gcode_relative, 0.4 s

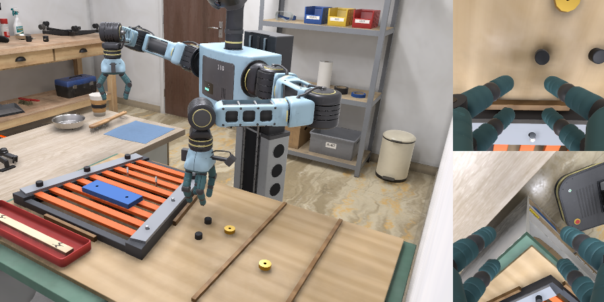R 400 -240 198, 0 0 -100, -94 34 0, 60, tips 19 -38 131, 19 38 131, -19 37 131, -19 -38 131. L 417 377 79, 0 -1 -100, 80 61 -1, 28, tips 18 22 131, 19 -22 131, -19 -22 131, -19 22 131. Base. Camera 914 1172 587, -54 -75 -38, -82 57 4

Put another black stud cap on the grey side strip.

T2 G91 G1 X2.2 Y6.6 Z-16.5 A0.0 B0.0 C0.0 S28.0
